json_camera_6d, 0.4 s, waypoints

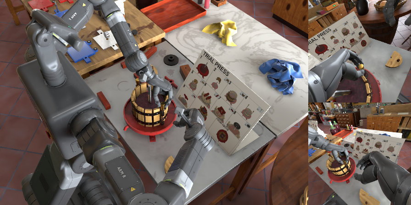R 92 64 1086, -51 14 85, 64 -60 48, 20, tips 15 29 125, 21 64 126, 4 64 125, -12 65 121, -27 67 109. L 36 6 1252, 0 86 51, -99 6 -9, 10, tips 14 -34 124, 24 -61 125, 6 -58 125, -10 -43 56, -22 -42 51. Base. Camera 1185, 0 -63 -78
{"right": {"position": [0.092, 0.064, 1.086], "rotation": [-0.573, -0.790, -0.219, 0.640, -0.598, 0.483], "gripper": 0.020, "thumb": [0.015, 0.029, 0.125], "index": [0.021, 0.064, 0.126], "middle": [0.004, 0.064, 0.125], "ring": [-0.012, 0.065, 0.121], "little": [-0.027, 0.067, 0.109]}, "left": {"position": [0.036, 0.006, 1.252], "rotation": [0.102, 0.504, -0.858, -0.995, 0.056, -0.085], "gripper": 0.010, "thumb": [0.014, -0.034, 0.124], "index": [0.024, -0.061, 0.125], "middle": [0.006, -0.058, 0.125], "ring": [-0.010, -0.043, 0.056], "little": [-0.022, -0.042, 0.051]}, "base": [0.000, 0.000, 0.000]}

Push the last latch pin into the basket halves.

{"right": {"position": [0.092, 0.064, 1.086], "rotation": [-0.573, -0.790, -0.218, 0.640, -0.598, 0.483], "gripper": 0.020, "thumb": [0.015, 0.029, 0.125], "index": [0.021, 0.064, 0.126], "middle": [0.004, 0.064, 0.125], "ring": [-0.012, 0.065, 0.121], "little": [-0.027, 0.067, 0.109]}, "left": {"position": [0.035, 0.017, 1.265], "rotation": [0.102, 0.505, -0.857, -0.995, 0.057, -0.085], "gripper": 0.000, "thumb": [0.016, -0.045, 0.120], "index": [0.022, -0.054, 0.123], "middle": [0.006, -0.054, 0.124], "ring": [-0.010, -0.043, 0.056], "little": [-0.021, -0.042, 0.051]}, "base": [0.000, 0.000, 0.000]}
